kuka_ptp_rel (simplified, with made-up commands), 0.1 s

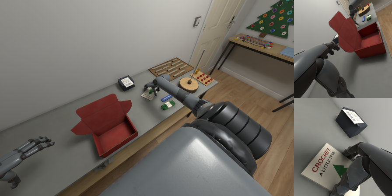R joints 9 44 -10 79 59 -48 -23, 576 -432 795, 1 0 -100, 94 34 1, 96, tips 16 -10 123, 29 107 123, 6 108 124, -18 108 121. L joints -11 38 18 125 84 -85 -47, 427 304 974, 9 -18 -98, -46 87 -20, 96, tips 17 37 107, 32 -130 106, 6 -131 107, -20 -130 104. Torso joints 720. Base. Head -37 52. Camera 110 -44 1469, 50 -37 -78, -60 -80 0

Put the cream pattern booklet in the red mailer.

R: PTP_REL {A1 -1.50, A2 0.60, A3 -0.02, A4 2.25, A5 1.20, A6 -0.70, A7 -1.89}
R: GRIP(85.8)
